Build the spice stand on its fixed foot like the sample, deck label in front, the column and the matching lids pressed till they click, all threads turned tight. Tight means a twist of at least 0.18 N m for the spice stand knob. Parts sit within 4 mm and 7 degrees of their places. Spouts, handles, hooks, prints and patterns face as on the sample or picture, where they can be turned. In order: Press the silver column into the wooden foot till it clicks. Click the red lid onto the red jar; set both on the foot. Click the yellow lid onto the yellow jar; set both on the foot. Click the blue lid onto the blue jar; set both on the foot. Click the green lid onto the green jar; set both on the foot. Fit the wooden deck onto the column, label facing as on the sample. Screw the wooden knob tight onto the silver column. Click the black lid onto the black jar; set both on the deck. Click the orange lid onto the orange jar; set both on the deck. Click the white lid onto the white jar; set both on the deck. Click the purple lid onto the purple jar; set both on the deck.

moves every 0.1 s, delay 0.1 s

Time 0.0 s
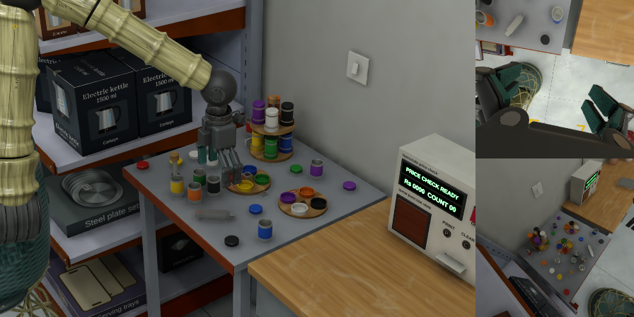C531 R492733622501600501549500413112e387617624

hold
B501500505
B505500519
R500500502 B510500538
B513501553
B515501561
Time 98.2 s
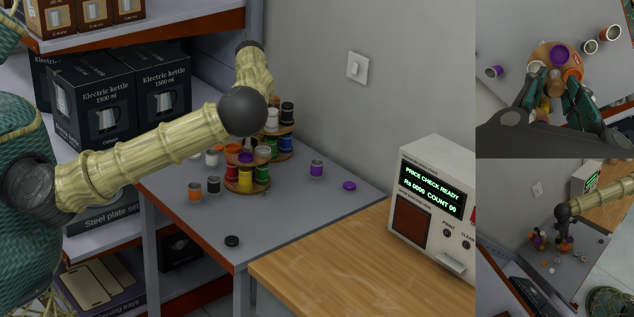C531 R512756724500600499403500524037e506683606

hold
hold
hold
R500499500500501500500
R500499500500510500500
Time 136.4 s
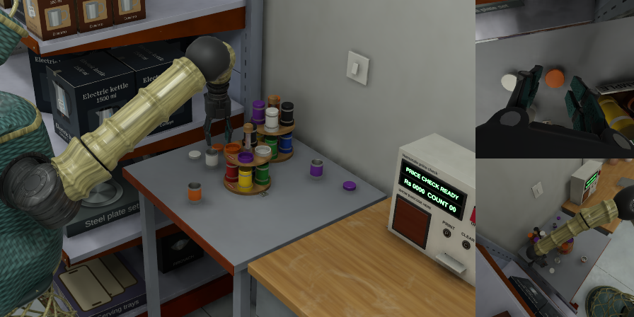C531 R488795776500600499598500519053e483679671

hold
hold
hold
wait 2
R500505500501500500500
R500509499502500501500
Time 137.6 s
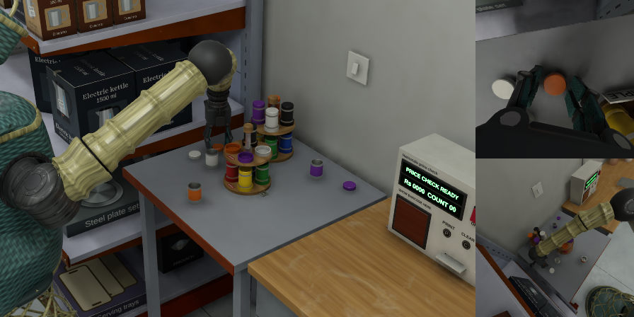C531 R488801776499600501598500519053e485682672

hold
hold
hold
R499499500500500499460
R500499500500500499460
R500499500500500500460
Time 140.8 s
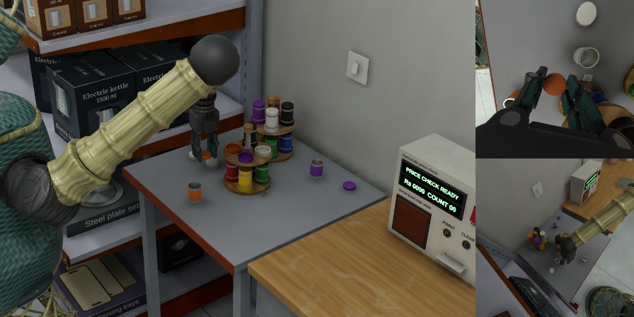C531 R478781726499600502588499547037e490660623

R490498449500493500500
R491500456499494501500
R493502466499495501500
R495504477499496500500
R497504485
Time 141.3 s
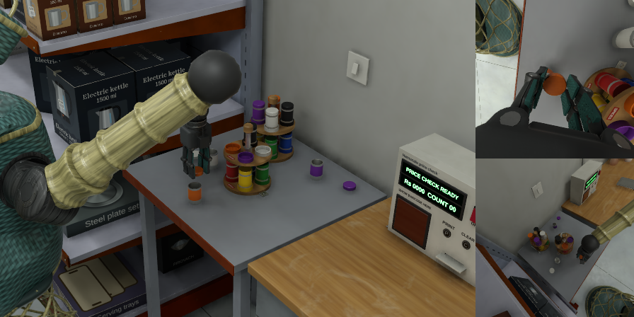C531 R473780701499600503582500557037e490660599

R498504492
R499503497
hold
hold
hold
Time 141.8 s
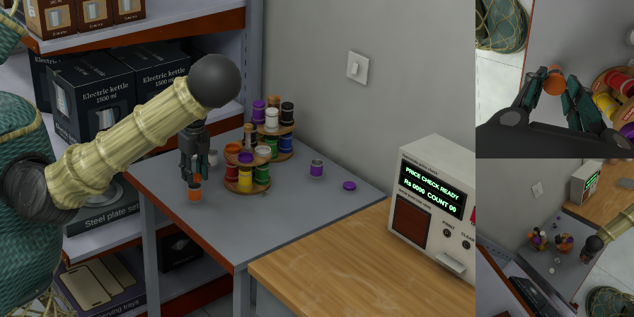C531 R472782697499600502581500559037e490660596

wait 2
R499505501
R498509501e504505505
R499511501
R500510500
R499509500
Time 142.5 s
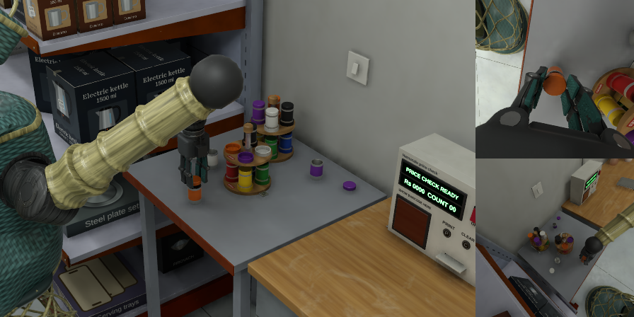C531 R472785697499600502581500559037e491661598

R499508500
R500509500
R500511500
R500513500
hold
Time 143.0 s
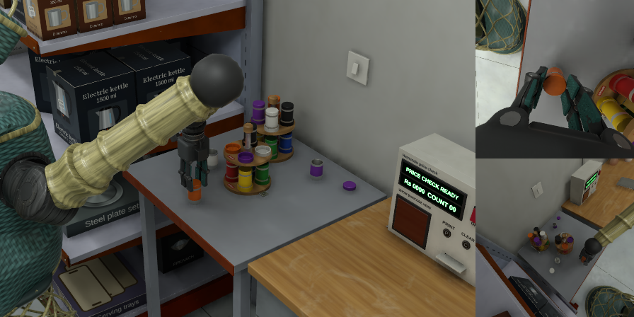C531 R472788697499600502581499559037e492662600

R500507500
R500499500
R500489500e499499492
R500480500
R499484499
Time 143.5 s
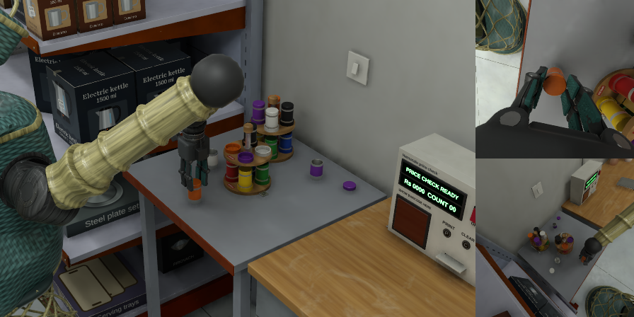C531 R472786698499600502581500559037e491661599

R499493500
hold
hold
hold
R501494502500499500500
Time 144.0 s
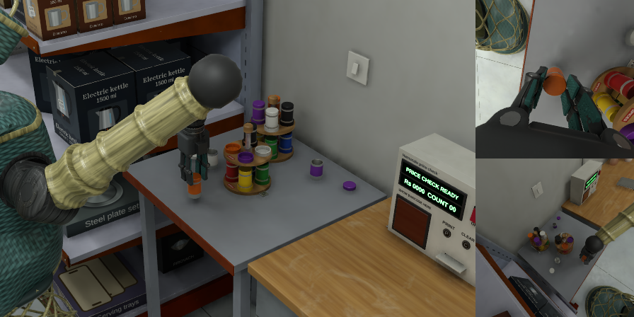C531 R472782697499600502581500559037e491660596

R503488504500497500500
R507480508500492500500
R511475512500486500500
R514473514500483500500e504507495
R514473515500482500500e505507497
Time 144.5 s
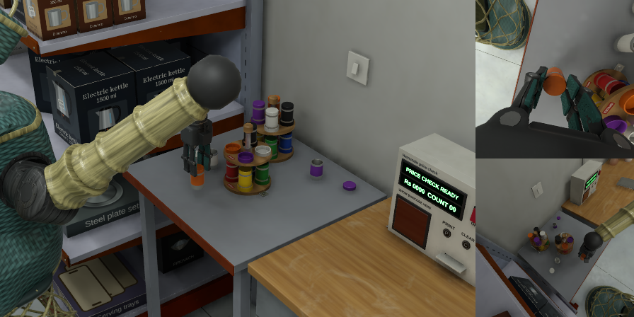C531 R475774700499600502573500568037e490660595

R514473515500482500500e504505500
R514473515500482500500e504504503
R515475516500482500500e504504505
R517476518500482500500e504504508
R518479519500482500500e504505511
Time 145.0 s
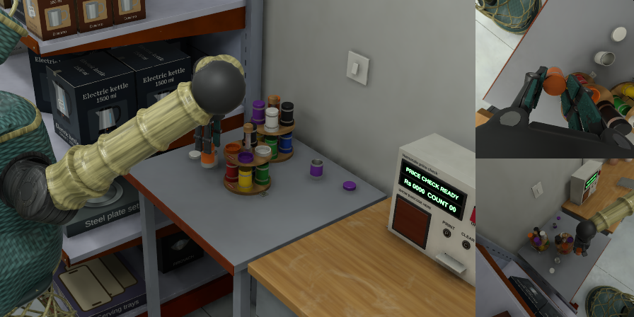C531 R483760709498600502547500589037e493663595

R519482521500482499500e505505513
R521487522500482499500
R522491523500482500500
R521496522501484500500
R518499520501486500500
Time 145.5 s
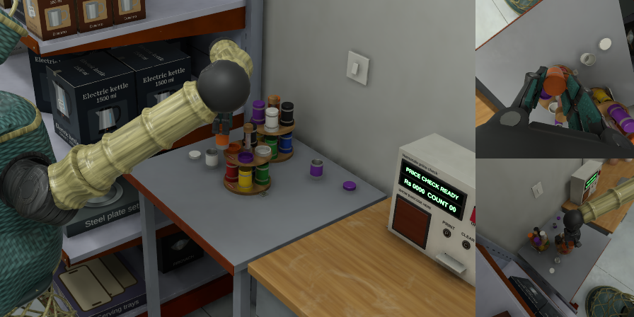C531 R494751720497600500514500599037e496666603

R513502515500490500500
R508504510500494499500
R504505505
R501503501
hold
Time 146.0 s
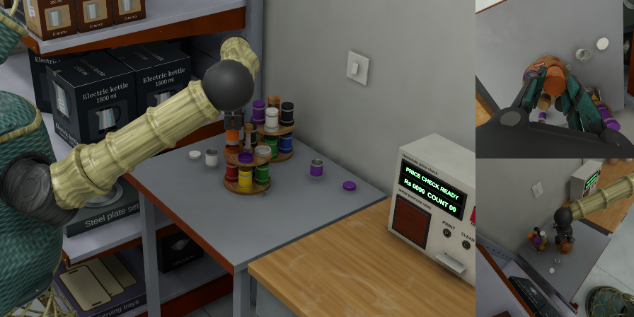C531 R500753727498600500498500600037e497669609

hold
hold
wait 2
R500504500
R500509500e504507500
R500512500e505508500
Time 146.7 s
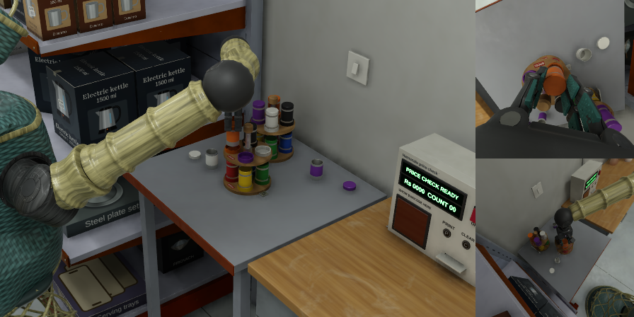C531 R500754727498600500498500600037e498669610

R500513500e504506501
R499510500e502503501
R499507500500500500510e501502501
R500503500500499500509
R500500500
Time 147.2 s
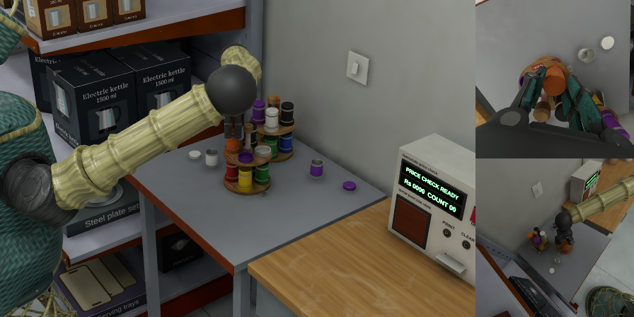C531 R500760726498600500498500600046e499672610

hold
hold
hold
R500493501
R499485501500501500500
R495479502
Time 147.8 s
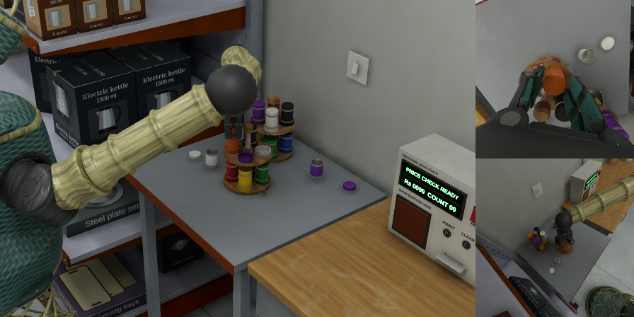C531 R500759727498600500497500600047e499672610

R489479504500502500500
R477490510500504500500
R464504517500507500500e492490520
R458516522500509499500e492492529
R459523525500510499504
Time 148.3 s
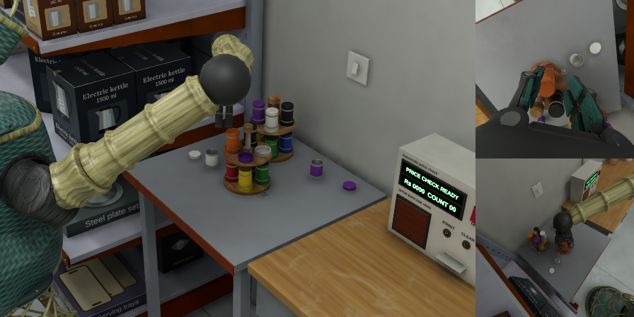C531 R491752731498600501504499600047e495666614

R465530528500510500500
R472536530500510500503
R479541532500509500500e495508545
R484543532501509500500e496513545
R488544532501510500500e495515545
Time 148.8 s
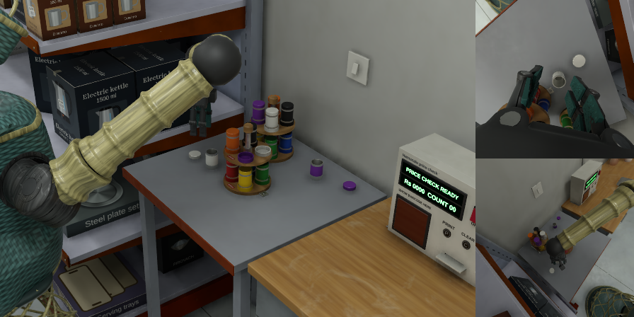C531 R474769746499600500522500598053e490665636

R490544531501510500500e494516544
R492539528501509499500e495516539
R494533521501507499500
R497523514501504500500
R498516508501502500500
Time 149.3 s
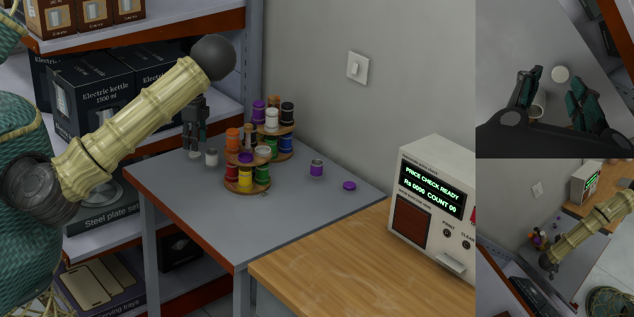C531 R469791761500600500538500593053e487673658

R500508504
R500505501
R500502500500500500500
hold
hold
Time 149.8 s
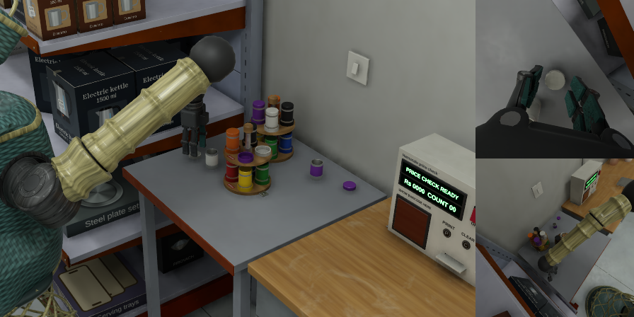C531 R468796763500600501540499592053e487675662

hold
hold
R500504501500501500500
R500509502499502500500
R500512501
R500511500
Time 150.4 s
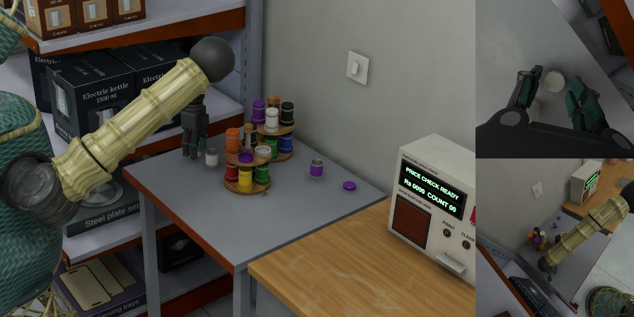C531 R468798763500600500541500591053e487676663

R500508499
R500504500
hold
hold
hold
R500500500500500500460
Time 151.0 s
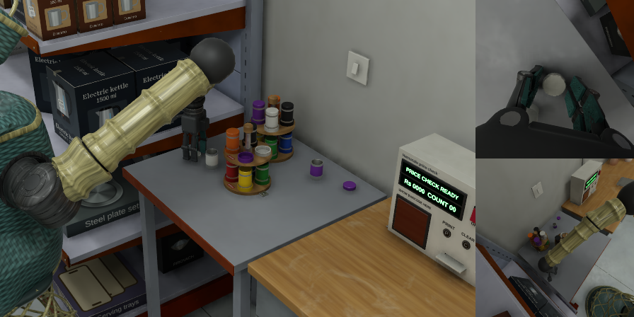C531 R469801763500600500541500591053e487678665

R500500500500500500460
R499500500500500500460
R499500500500500500490
R500500500500500500490
R500500500500500500490
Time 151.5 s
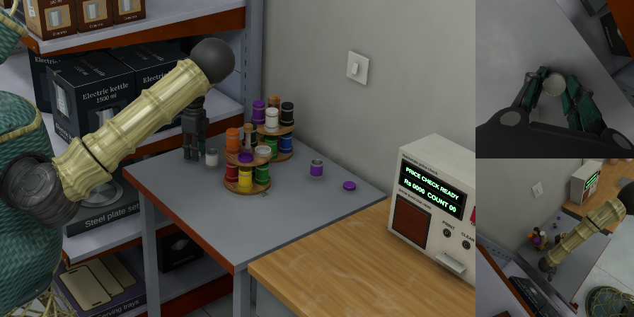C531 R468801763500600500541500591038e487678665

hold
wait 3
R500493500
R500484499e500494492
R502470497e500488485
R506461493e500484479
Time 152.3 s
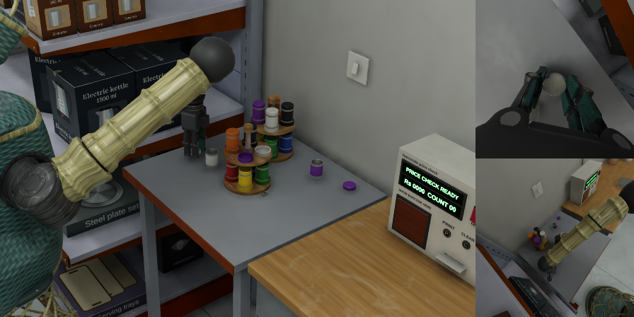C531 R469797763500600500541500591038e487676663

R515461485e504483471
R523468477500500500500e508487465
R526480473e510493465
R525491475e510498470
R518499481e508500480
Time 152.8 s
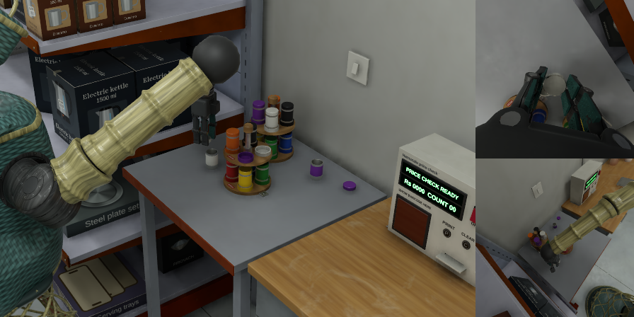C531 R479781753500600501541499591038e489669647

R512502488
R506504494
R502504498
hold
hold
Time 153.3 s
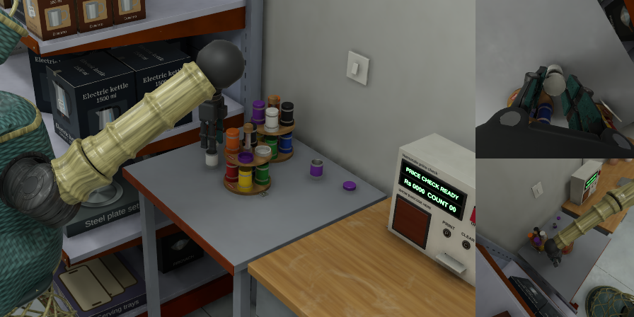C531 R483782748500600500541500591038e492670641

hold
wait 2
R499505500
R499509500
R499511500
R500510500
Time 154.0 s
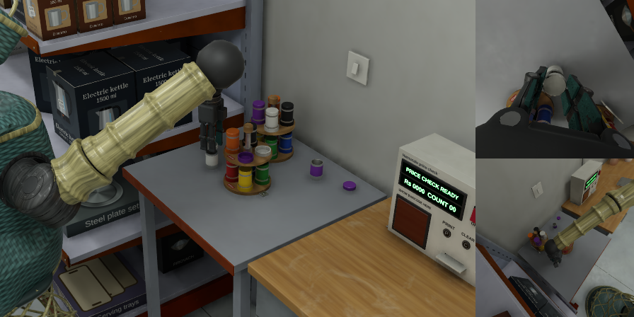C531 R483784748500600500541500591038e492670642

R500509499
R500509499
R499509500
R499511500
R499513500
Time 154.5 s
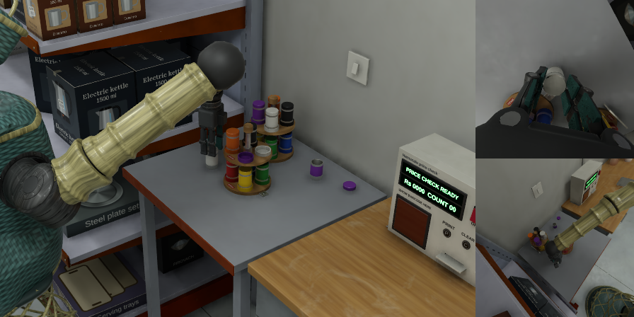C531 R483788748500600500541500591038e493672644

R499514500
R499508500e503506500
R500500500
R500490500
R499481500
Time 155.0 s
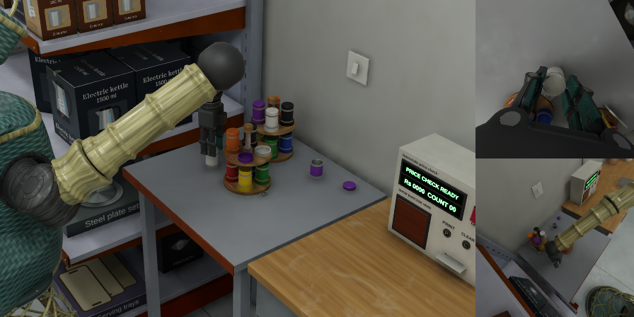C531 R483788748500600500541500591038e493672643

R498483500
R499493500
hold
hold
hold
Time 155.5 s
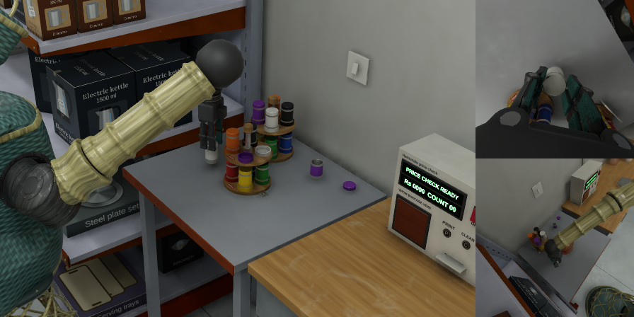C531 R483782748500600500541500591038e492670642

R500492500
R501483500
R502468500e497491489
R505457499e496488485
R513450499e495487483
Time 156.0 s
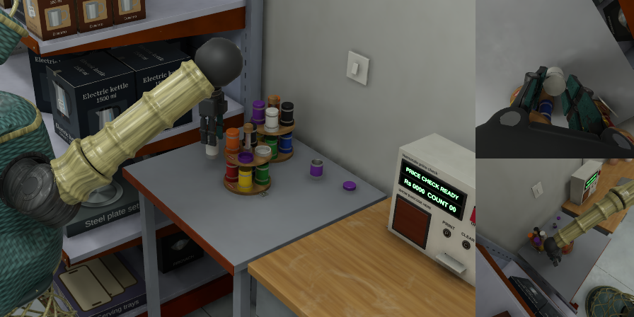C531 R484775748500600500541500591038e491667639

R519450498e496489484
R525451497e498491485
R529454496e499493487
R533456495e499495487
R535460492e500497487
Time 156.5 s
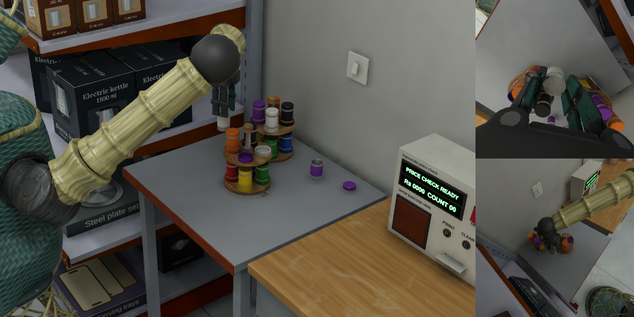C531 R495749746500600500541500591038e490662630

R536463486e501498484
R536465479e502498480
R534472470e503499472
R531482463e505501467
R527497463e507505467
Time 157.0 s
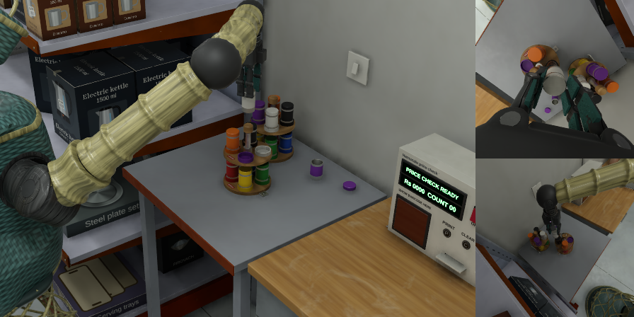C531 R514730737500600501541500591038e491661619

R521511468e508509472
R512530480e509512483
R505542491e510514494
R501544498e509513500
R500537500e508511502
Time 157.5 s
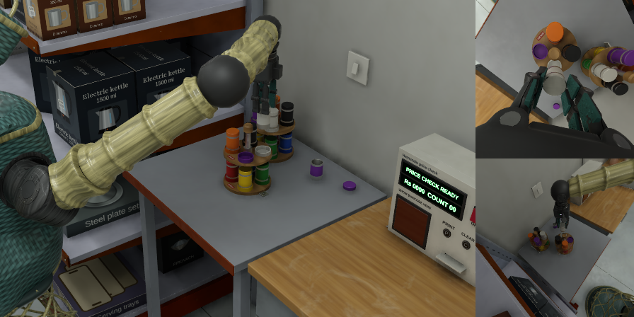C531 R523740723500600500541500591038e495666607

R499525500e506508502
R499516500
R499509500
R499504501
hold
